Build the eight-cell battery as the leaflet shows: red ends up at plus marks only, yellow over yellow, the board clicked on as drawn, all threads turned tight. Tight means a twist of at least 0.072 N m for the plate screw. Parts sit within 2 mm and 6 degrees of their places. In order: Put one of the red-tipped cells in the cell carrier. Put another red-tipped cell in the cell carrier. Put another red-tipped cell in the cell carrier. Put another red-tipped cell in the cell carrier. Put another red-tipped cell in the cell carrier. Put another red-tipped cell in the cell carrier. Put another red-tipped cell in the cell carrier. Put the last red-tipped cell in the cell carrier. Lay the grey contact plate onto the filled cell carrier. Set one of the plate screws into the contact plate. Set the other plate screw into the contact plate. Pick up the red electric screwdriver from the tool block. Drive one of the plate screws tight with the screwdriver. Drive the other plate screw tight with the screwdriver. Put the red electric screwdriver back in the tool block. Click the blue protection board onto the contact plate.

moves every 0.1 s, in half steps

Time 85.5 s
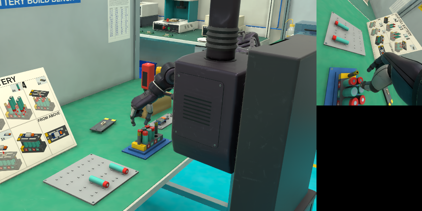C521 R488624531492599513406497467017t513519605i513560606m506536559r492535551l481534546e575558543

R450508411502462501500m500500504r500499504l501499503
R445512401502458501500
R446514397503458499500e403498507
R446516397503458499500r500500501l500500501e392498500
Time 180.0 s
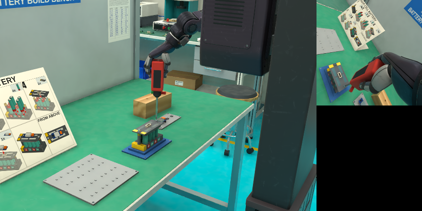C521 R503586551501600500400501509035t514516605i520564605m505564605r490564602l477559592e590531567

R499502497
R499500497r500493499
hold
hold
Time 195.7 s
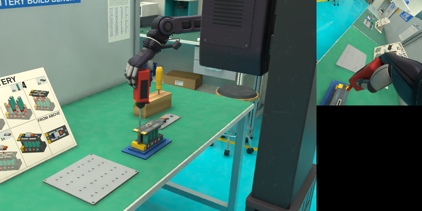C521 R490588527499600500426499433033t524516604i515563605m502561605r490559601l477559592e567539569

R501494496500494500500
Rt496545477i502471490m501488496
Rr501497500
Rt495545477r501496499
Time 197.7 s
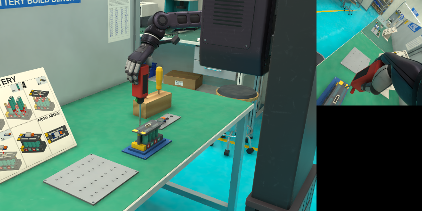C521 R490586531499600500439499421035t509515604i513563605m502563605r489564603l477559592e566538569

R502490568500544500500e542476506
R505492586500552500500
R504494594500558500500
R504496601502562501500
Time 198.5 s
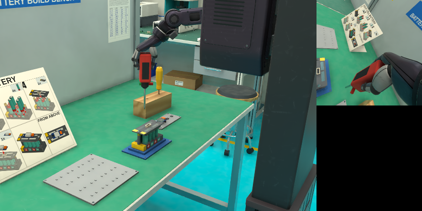C521 R492585572499600500400499495035t509515604i513563605m502564605r489564603l477559592e580531570

R502496600500560500500
R502496600503562499500
R502496600503562499500t505546478i504472490m502485495r501491497
R502496600502562501500
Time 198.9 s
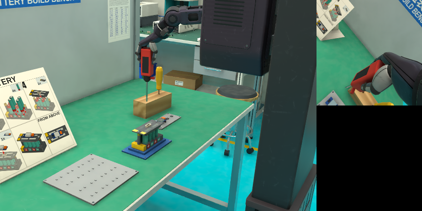C521 R492585594500600500408500538035t509515604i514563605m502564605r489564603l477559592e579531570

R504498596502558501500e473500504
R504502588503548499500t506546478i502473491r500492498
R501504578503538499500
R502506564503526499500
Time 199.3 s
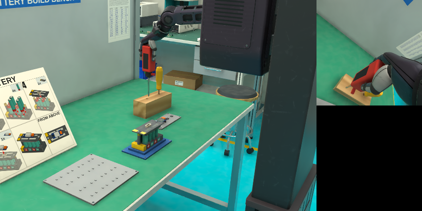C521 R493586612500600500425500566035t508515604i516563605m503564605r488565602l477559592e573532570

R500506549502514501500
R499504529
R499502515
R501500504503500499500t507546477i501474491r501493499
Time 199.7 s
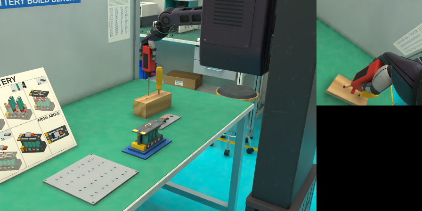C521 R493588619500600500427500568035t508515604i516563605m503564605r488565602l477559592e569534570

hold
hold
Rt508546477m500484494
hold
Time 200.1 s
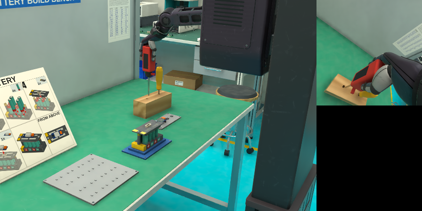C521 R493588619500600501427500569035t509515604i518562605m504564605r489565602l477559592e568534570

hold
hold
R502494494t508546477i499475492
hold
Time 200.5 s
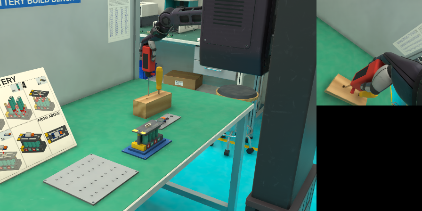C521 R493588619500600501427499568035t510515604i518563605m503564605r489564602l477559592e568534570

hold
hold
R499498497500498500500
R499504497499494502500
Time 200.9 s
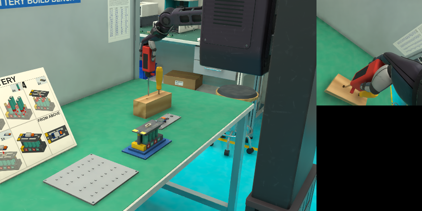C521 R493588619500600501426500568035t511515604i518563605m503564605r489564602l477559592e568534570

R499510497499492502500
R499518497499494502500t508546477r500493499
R499524496499496502500
R499532496
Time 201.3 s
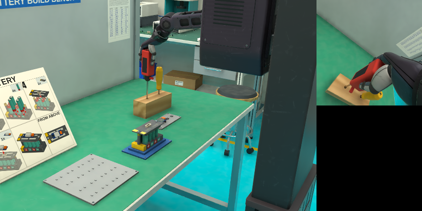C521 R492592619499600500424499565035t514515605i518563605m503564605r488563602l477559592e567536570

R501540496
R502550494t504546477i499474491m500485495r501494499
R504568495t504547476i499473491m500486496r502493499
R503582499
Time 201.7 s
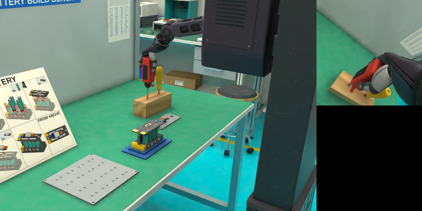C521 R493600617499600500424499564035t514515604i519563605m503563604r488562602l477559592e565539568

R496548507
R499514497
R501496490
R501494492
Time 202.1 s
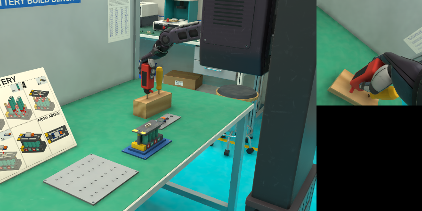C521 R493607618499600500424499565035t514515604i519563605m503564605r489562603l477559592e564542568

hold
hold
hold
R501496496t503538485i498479494m500489497r501494499
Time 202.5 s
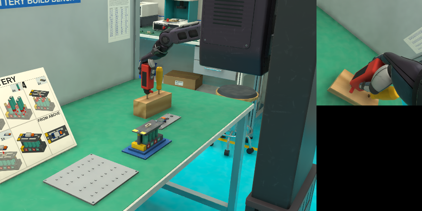C521 R492607619499600500424499565035t514515604i519563605m503564605r489562603l477559592e563542567

Rt501514498i499493499m500496500r500498500
Rt500499500i500501500m500501500r500501500l500501500
Rt500497500i501503500m500503500r500503500l500504500
Rt500496499i501505500m500505500r500506500l500506500
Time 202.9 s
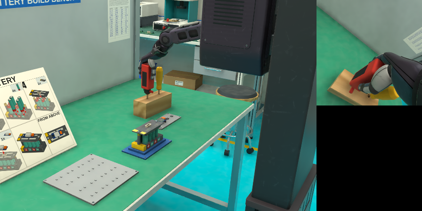C521 R492607619499600500424499565041t514512605i519566606m503566605r489564603l477561592e563542567

Rt499491499i500510500m500511500r500510499l501510500
Rt499494500i499507500m500507500r501506499
Rt499498500i498501500m500501500
Rm500497500l500503500
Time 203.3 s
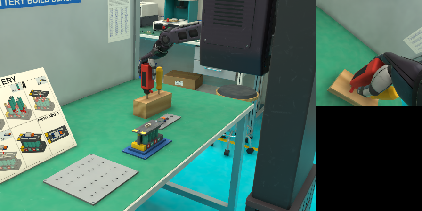C521 R492607619499600500424499565053t513506604i518572606m503572605r490571602l477570592e563542567

Rt500502500r500499500l499503500
Rt500502500
Rl500501500
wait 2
R499492496t500494500i500506500m500506500r500507500l500504499
R499484497
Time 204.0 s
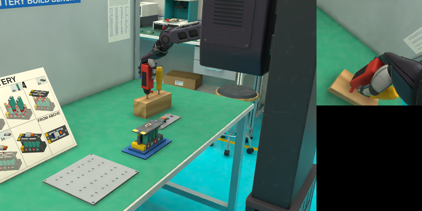C521 R492606619499600500424499565052t513507604i518571606m503572605r490572602l477573591e564542567

R501472498r500505500
R501464496
R501454496
R501448496
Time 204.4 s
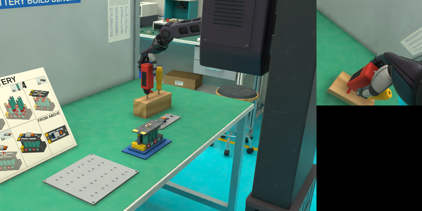C521 R492600619499600500424499565061t513502604i518576606m503576605r490577602l477576591e566539569

R502446494500498500500e513468511
R504450487t500507500i500496500m500495500r500495500l500495501e518472508
R513460473501494498500i500491500l500493501
R521472456501488498500t500507500i500496500m500495500r500495500
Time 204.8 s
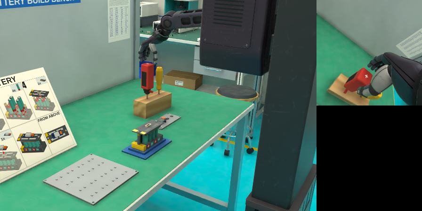C521 R494590616499600500422499563053t513507604i518572606m503573605r490573602l477572591e570534570

R528494442499484497500t500504500i500497500m500495500r500495500
R532518437498484499500t500505500i500499500m500498500
R528546442498488499500t500516498i500492499m500496499
R523568451498492499500t500505500i500498500m500498500
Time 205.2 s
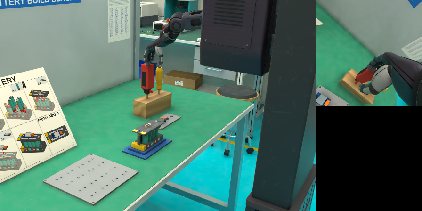C521 R500593605500600500416500555041t513515604i518568606m503569605r490569602l477570592e580533569

R518588460t500496500
R515598469
R511602472
R513600473
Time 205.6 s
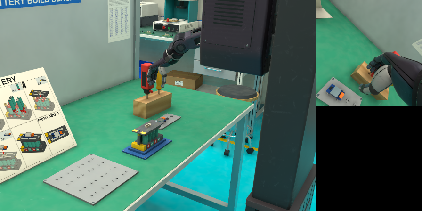C521 R503613598500600499416500554043t513512604i518567606m503567605r490568602l477570592e580540567

R515592469
R515584469
R514568471
R513552475e498526489
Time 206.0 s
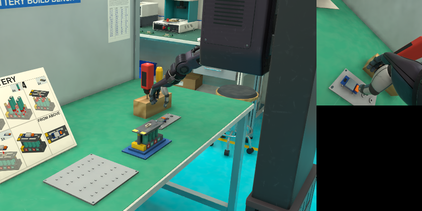C521 R506629593500600499415500553044t513511604i518567606m503567605r490568602l477570592e579549563

R509536480
R505524485
R503510492
hold
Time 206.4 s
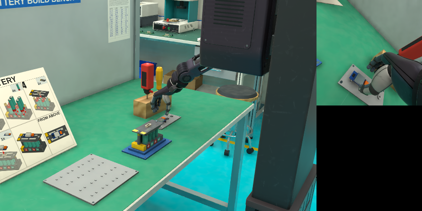C521 R507636590500600499416500553044t513511604i518567606m503567605r490568602l477570592e579552562

hold
hold
hold
R499500497
R498500499
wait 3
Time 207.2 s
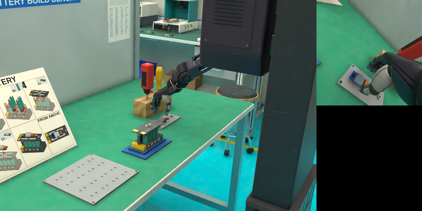C521 R507636590500600500416500554044t513511604i518567606m503567605r490568602l477570592e579552562

R499504497t500503501i500498500m500499500r500496500l500496500
R499510497t500513499i500493499m500496499
R501518498t500505500i500497500m500499500
R501524498t501515497i500492499m500495499
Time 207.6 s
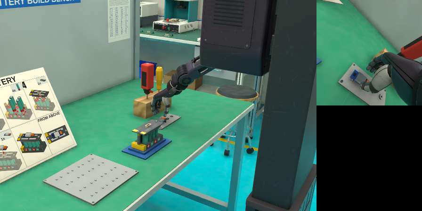C521 R507639590500600499416500554033t513519604i518563605m504565605r490565602l477566592e578554562

R499526496t500496500i500501500m500499500
R499526496
R501520498502500501500
R501514498
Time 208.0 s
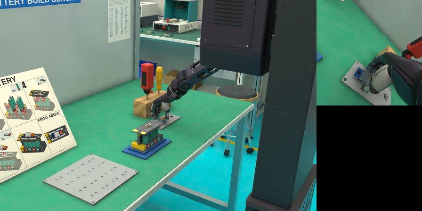C521 R507644590500600500416500553035t513516604i518563605m504564605r490565602l477566592e575557560

R501506498
R499502497
hold
Rt500504500i500495500m500496500r500495500l500495500
hold
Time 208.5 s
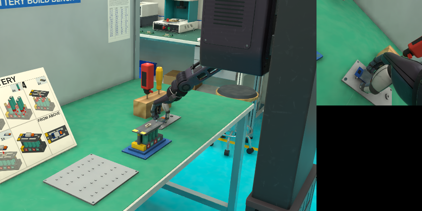C521 R507645590500600500416500554035t513516604i518563605m504563605r490564602l477565592e575558559

Rm500496500r500495500l500495500
Rt500503500i500495500m500496500r500495500l500495500
Rt500503500m500496500r500495500l500495500
Ri500496500m500496500r500495500l500495500
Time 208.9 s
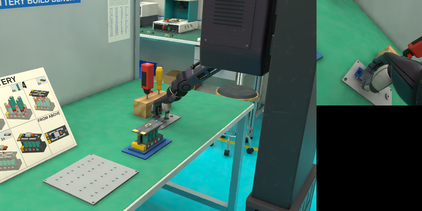C521 R507644590500600500416500554024t513520604i518556605m504558605r490557602l476558592e575558559

Rt500503500i500495500m500496500r500495500l500495500
Rt500503500i500499500m500496500r500495500l500495500
Rt500499500i500501500m500496500r500495500l500495500
Rt500505499i500496499m500499500l501498500
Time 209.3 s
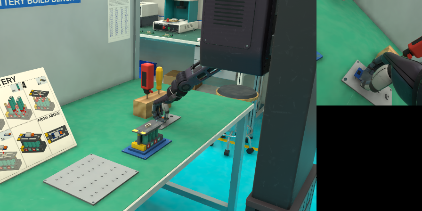C521 R507644590500600500416500554022t513520604i518555606m504554605r490551602l476552592e575558559

Rt501517495i500490497m500497498
Rt502528490i499485495m500495497
Rt502529489i499485494m500494497r500496498
Ri499483494m500492497r500495498l500499500
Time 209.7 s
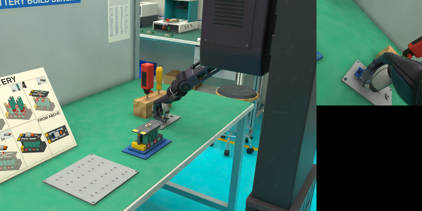C521 R507644590500600500416500554019t513523604i517554605m503554605r490550602l477551592e575558559

hold
Rr501496499
hold
hold
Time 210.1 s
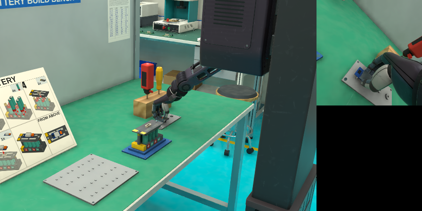C521 R507644590500600500416500554018t514523604i517554605m503554605r490549602l477550592e575558559

R501496498
R501492498
R499484497
R499474497
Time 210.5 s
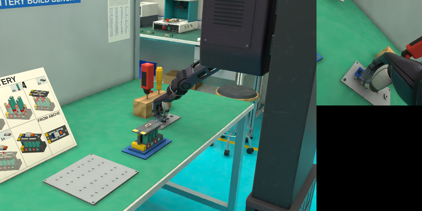C521 R507642590500600500416500553018t514523604i517554605m503554605r490549602l477550592e576557560

R501464498
R501460498
R499466497
R499476497
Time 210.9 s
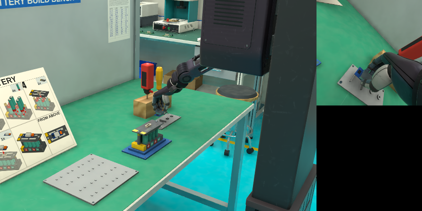C521 R507635590500600500416500554018t514523604i517554605m503554605r490549602l477550592e579553562

R501488498
hold
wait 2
Rt500527489
R498494493
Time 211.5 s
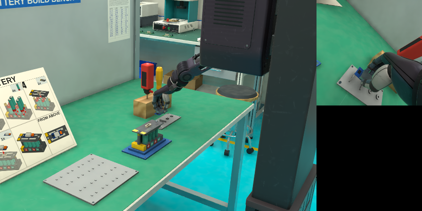C521 R507635590500600500416500554018t514523604i517554605m503554605r490549602l477550592e580552562

R496484486
R496470475497498501500
R492456461494496504500
R489448446492496506500
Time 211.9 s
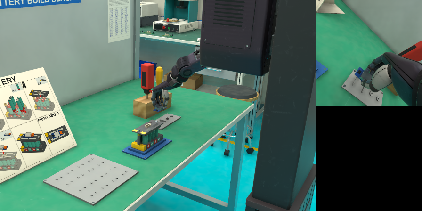C521 R506629585498600498415500552018t513523604i517554605m503554605r490549602l477550592e583549563

R486448430492496506500
R479456417492496506500
R478472408492496506500e507500498
R476486401491496508500
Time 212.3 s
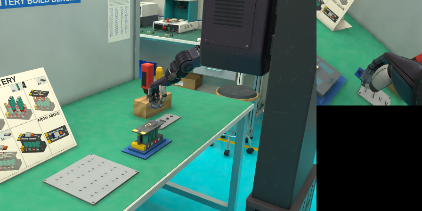C521 R502620567494599492413499550018t513523604i517554605m503554605r490549602l477550592e586548563

R475494399491496508500
R477500404494496506500
R479504411494496504500
R483508425
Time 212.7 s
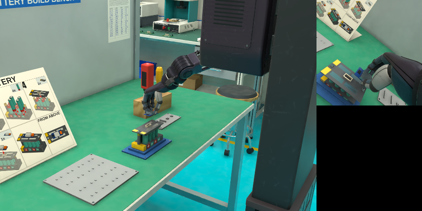C521 R497620548490599487412497548018t513523604i517554605m503554605r490549602l477550592e584554560

R487510445
R490510461
R492508472
R495504484
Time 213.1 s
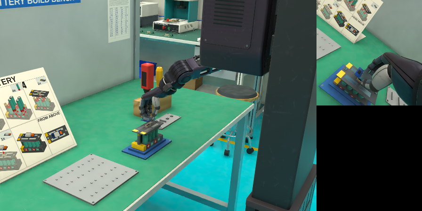C521 R496622540490599487412497548018t513523604i517554605m503554605r490549602l477550592e582560557

hold
hold
R501500498
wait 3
R500502500
R500506500t499527489
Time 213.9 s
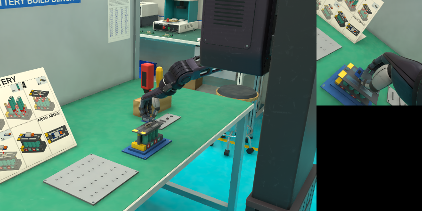C521 R496622540490599487412497548018t513523604i517554605m503554605r490549602l477550592e582560556

R499508497500502500500
R499510497
R501508498
R500506500
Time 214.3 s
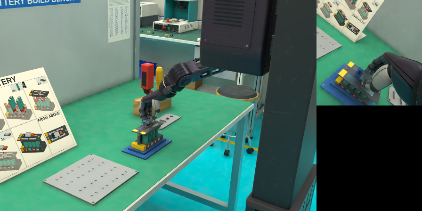C521 R496624540490599487413498549018t512523604i517554605m503554605r490549602l477550592e582561556

R498504499503500499500
R499502497508500496500
R497502495513500492500e485504501
R497502495516500489500
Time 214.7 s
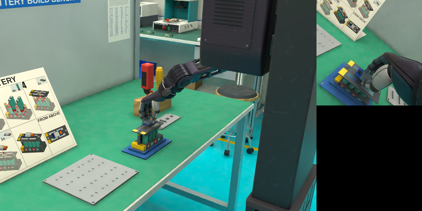C521 R496625540493599492413498548018t512523604i517554605m503554605r490549602l477550592e580562555

R497502495516500491500
R497502495511500493500
R499500497506500496500
hold
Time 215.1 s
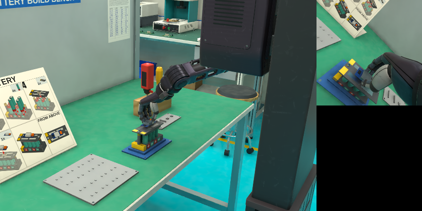C521 R496626540498600499412498548018t512523604i517554605m503554605r490549602l477550592e577564555

hold
R499500497
hold
R499500497503500499500
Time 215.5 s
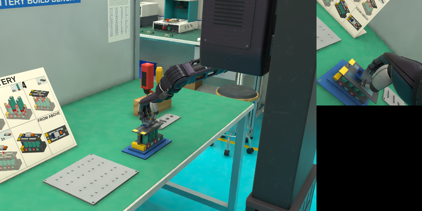C521 R495626540498600500412498548018t512523604i517554605m503554605r490549602l477550592e577564554

R499502497503502497500
R499506497505504497500t501527490m501493498r500495498
R499510497505504497500
R499512497
